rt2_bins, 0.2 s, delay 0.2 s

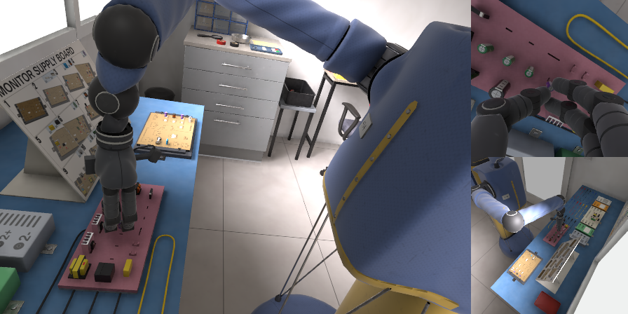R 641 157 61, 1 7 -100, -58 81 5, 0, tips 0 -10 176, 15 13 178, -15 4 176. Camera 427 577 531, 0 -84 -53, -98 -11 17

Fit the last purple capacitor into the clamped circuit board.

0 128 105 141 128 129 125 255 128 128 128 128 128 128 128 128 128
